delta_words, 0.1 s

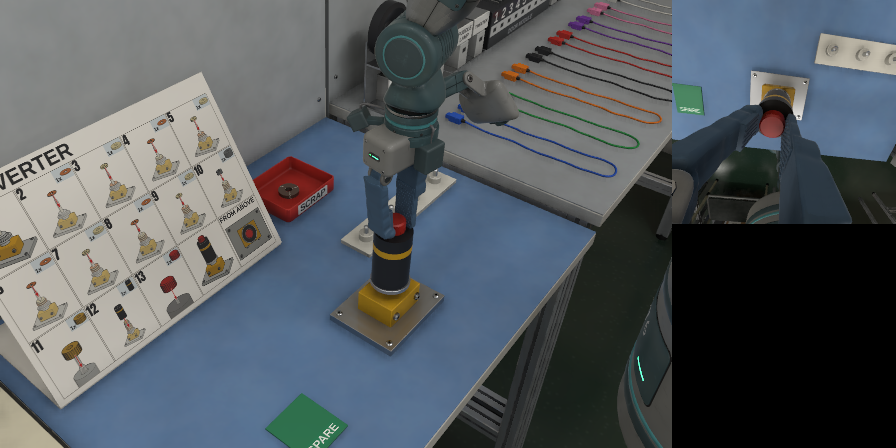R 93 576 715, 0 100 1, 75 -1 67, 28. Base. Camera 748, 0 64 77, 100 -1 0

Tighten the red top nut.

R right 3 near 6 cw 27 close 10 B500500500
